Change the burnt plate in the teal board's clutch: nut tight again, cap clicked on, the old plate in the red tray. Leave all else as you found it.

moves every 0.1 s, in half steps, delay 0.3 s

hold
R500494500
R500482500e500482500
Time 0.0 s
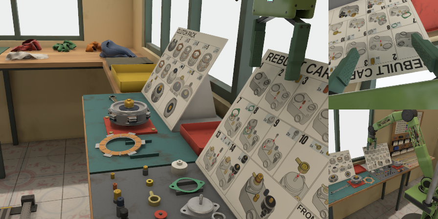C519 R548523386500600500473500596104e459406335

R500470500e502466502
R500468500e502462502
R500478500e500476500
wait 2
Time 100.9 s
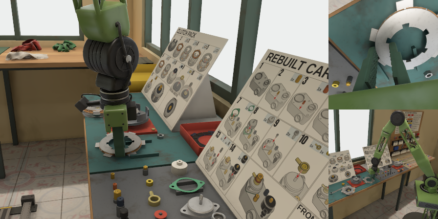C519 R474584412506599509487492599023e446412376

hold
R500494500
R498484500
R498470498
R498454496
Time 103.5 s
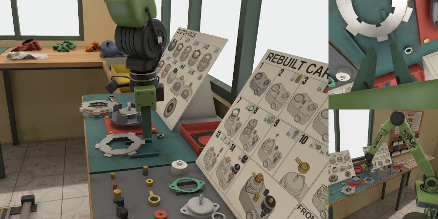C519 R489576423507599507489493599026e449413374

R502518500
hold
R500502500
R500502500500500500476
R500502500
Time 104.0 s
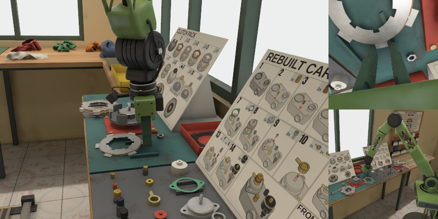C519 R489583424508600505490495599024e451417379

hold
hold
hold
hold
hold
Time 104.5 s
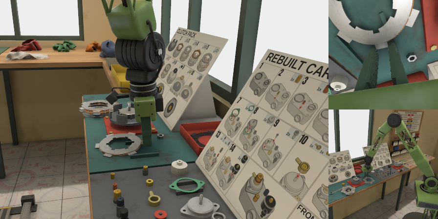C519 R489583424508600505490495599020e452417380

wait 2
R500498500
R500494500
R498492500
R498492500
R500494500
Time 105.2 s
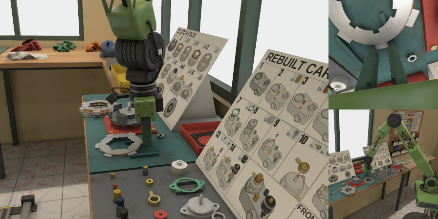C519 R489583424508600505490495599019e451417380

hold
hold
hold
R500494500
R498490498
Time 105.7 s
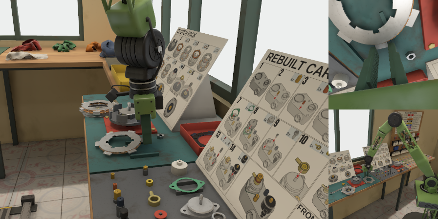C519 R489582424508600505490495599019e451416379

R498480498
R498472500
R496462506500504502500
R497456510498506502500
R499454520498508502500
R499460528500510504500
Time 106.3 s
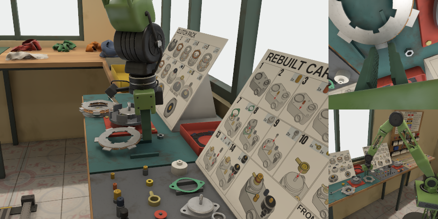C519 R489578424508599506490495599019e449414376

R502470538500514504500
R502476546498516506500
R503480558498520506500
R505484564498522506500
R505486562498522506500
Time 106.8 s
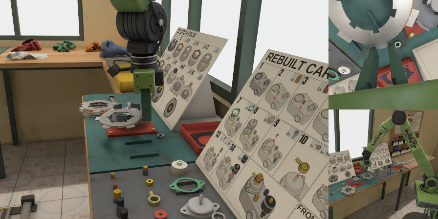C519 R489567430506600504499496600019e444410374

R505490556498520506500
R502496544498516506500
R504508534500512504500
R503520526500508502500
R501524518500506502500
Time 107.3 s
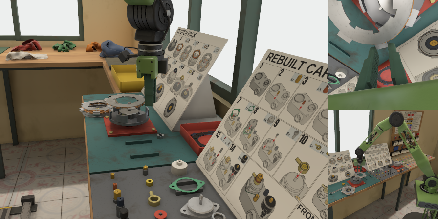C519 R490563445502600501518499598019e444415381

R501528512500504502500
R500528506
R500520502
R500512500
hold
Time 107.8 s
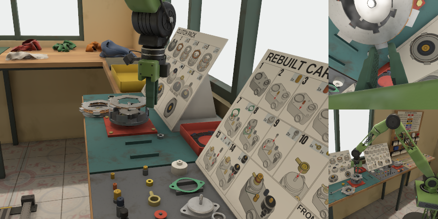C519 R490568452499600500526500597019e447420387

hold
hold
R500504500
R500510500498502502500
R500514500
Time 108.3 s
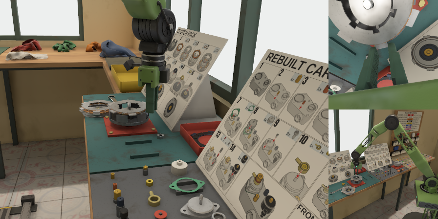C519 R490572452499600501526500597019e448422389

R500514500
R500514500
R500514500
R500512500
R500510500
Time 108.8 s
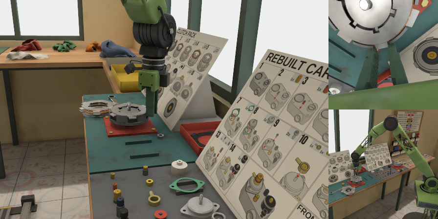C519 R490575452499600500526501596019e449423390

R500506500
hold
hold
R500500500500500500510
R500500500500500500505
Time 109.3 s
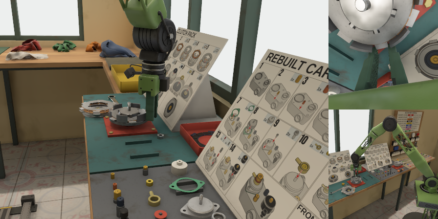C519 R490578452499600500526501596019e450425392

hold
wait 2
R502494500
R502486500
R500470502500496500500
R496456506500492500500
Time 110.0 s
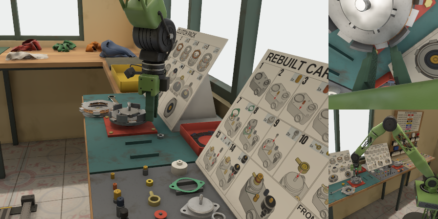C519 R490577452499600500526501596024e450425392

R487458515502482500500
R475474527502470500500
R460492542500456500500
R449502555500442500503
R441506563500430500500
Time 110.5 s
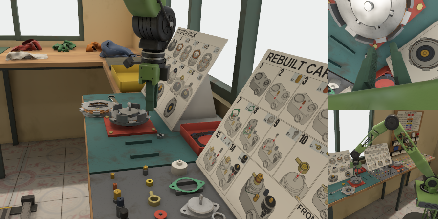C519 R489569454499600500520500598024e446421389

R437508569500424500500
R434508571502422498500
R434508571502422500500
R431508570500422500500
R434510571500422500500
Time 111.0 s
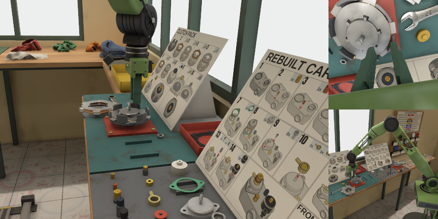C519 R476569468499600500465500594027e438424397

R434508571502424500500
R435506569502424500500
R437508567500428500500
R443508561500434500500
R456506546500448500500
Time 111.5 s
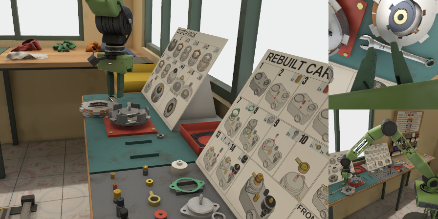C519 R458571487500600500411500546027e427429408

R470506534502464500500
R483514519502478500500
R492516508
R498510502500498500500
hold
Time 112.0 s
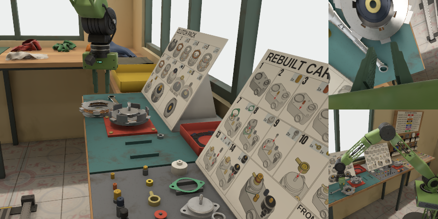C519 R444573501500600500400500494027e419435417

R500500500
hold
hold
R500506500
R500512500
R500522500
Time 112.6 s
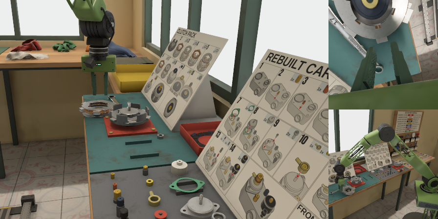C519 R443576502500600500401500490027e418437418

R500526500
R500522500
R500512500
R500506500
hold
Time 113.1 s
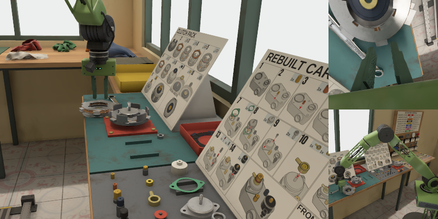C519 R443580502500600500400500490027e419439420

hold
R500500500500498500472
hold
hold
hold
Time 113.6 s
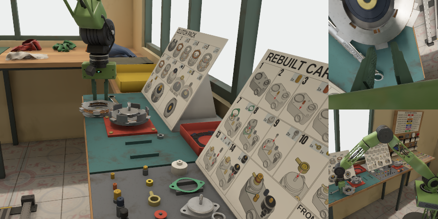C519 R443582502500600500400500490027e419440421

hold
hold
hold
hold
hold
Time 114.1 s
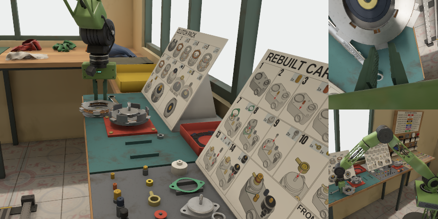C519 R443582502500600500401500489020e419440421

R500496500
R500494500
R500492500
R500492500
hold
hold
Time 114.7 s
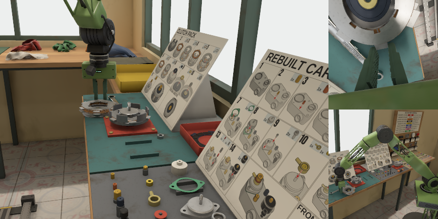C519 R443581502500600500401500489019e419440421

R500498500
hold
hold
hold
R500496500
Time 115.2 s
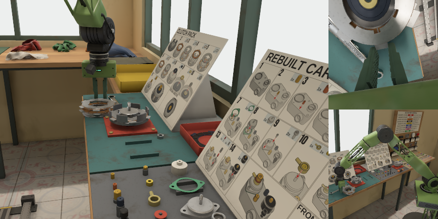C519 R443580502500600500401500489019e419439420

R500488500
R502478500
R502470498
R506462492
R509456488498498500500
R517458481498496500500
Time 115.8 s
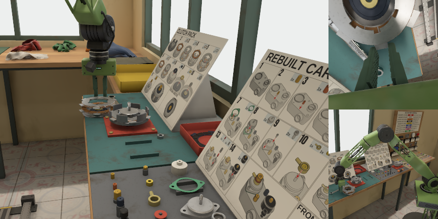C519 R443578503500600500401500489019e419438419

R523468475500496500500
R530478464500494500500
R534484458498492500500
R543490448498492500500
R553494439498490500500
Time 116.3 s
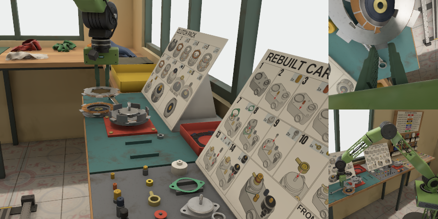C519 R447568499500600500401500487019e420431413

R557494435498488500500
R555496437498488500500
R545498448498492500500
R534500458498494500500
R525508471498494500500
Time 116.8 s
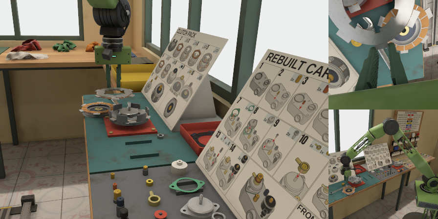C519 R459565484500600500402500478019e427425404

R519516479
R511524487
R506524492500498500500
R504520496
R502512498
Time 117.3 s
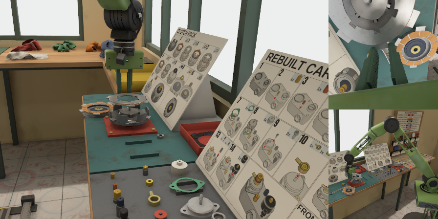C519 R468567474499600499404499472019e433424400

R500506498
hold
hold
hold
R500504500
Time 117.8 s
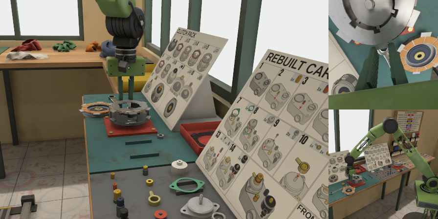C519 R469572473499600500404499471019e434425401

R500510502498500498500
R500514502
R500514500
R500514500
R500514500
hold
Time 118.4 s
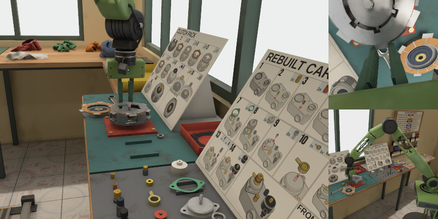C519 R469574473500600499404500471019e434427402

hold
hold
hold
R500500500500500500510
R500500500500500500505
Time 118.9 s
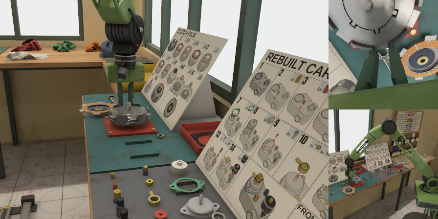C519 R469576473500600499404500471019e435428403

hold
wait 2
R500496502
R498488504
R494476506
R490468509500502500500
